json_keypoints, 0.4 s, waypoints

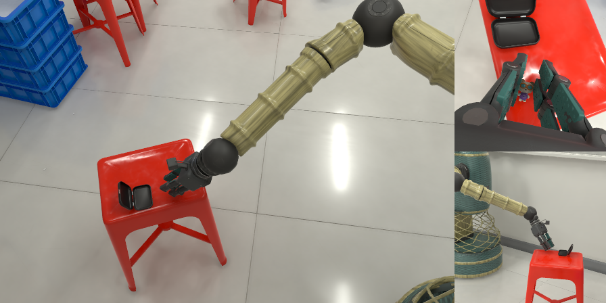R 934 -288 503, 63 -4 -77, -7 -100 0, 21. Camera 668 250 1419, 11 -59 -80, -99 -16 -3
{"arm": {"points": [858.3, -282.7, 595.2, 935.9, -267.7, 502.7, 933.0, -308.5, 502.7]}}

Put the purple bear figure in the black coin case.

{"arm": {"points": [896.3, -286.1, 632.8, 968.0, -255.7, 539.6, 973.8, -292.4, 539.5]}}
